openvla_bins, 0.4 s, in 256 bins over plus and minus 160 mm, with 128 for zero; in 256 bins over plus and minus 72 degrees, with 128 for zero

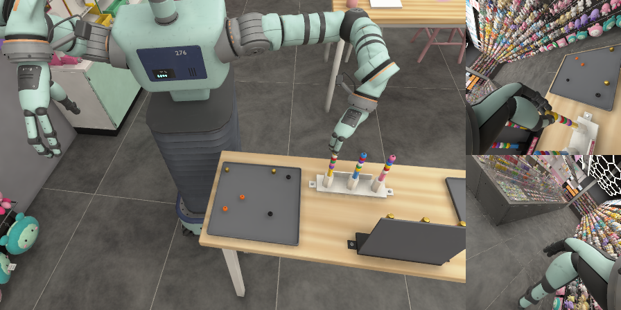R -291 -44 505, 9 62 78, -3 79 -62, 81, tips 13 -10 103, 18 89 104, 3 90 105. L 272 -21 758, 9 62 78, 59 -66 46, 6, tips 13 -30 105, 20 -49 105, 6 -48 105. Base. Camera 1592, -9 -62 -78

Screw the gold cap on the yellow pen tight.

128 129 128 128 128 128 255 128 128 128 128 128 128 128 128 128 127 129 127 133 159 167 0 127 135 131 129 124 130 128 124 129 128 128 128
